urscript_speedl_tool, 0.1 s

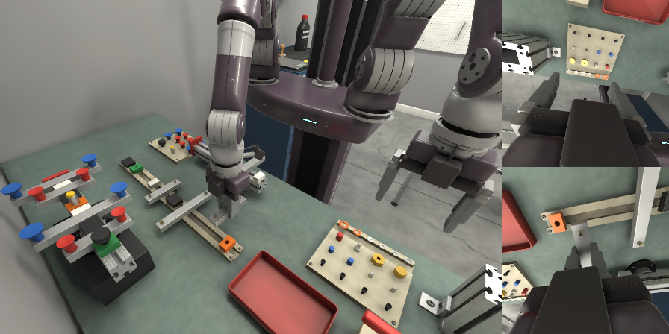R -45 429 387, -1 100 -1, -76 0 65, 23. L 287 283 267, 0 100 0, -75 1 66, 94. Base. Camera 501, 2 61 79, 100 -3 0

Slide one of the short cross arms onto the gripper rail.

speedl(in_tool([-0.216, -0.028, -0.051, 0.00, 0.00, 0.00]), a=5) # right
rq_move(255) # right
speedl(in_tool([0.000, 0.000, 0.000, 0.00, 0.00, 0.00]), a=5) # left
rq_move(0) # left
set_base([0.000, 0.000, 0.00])
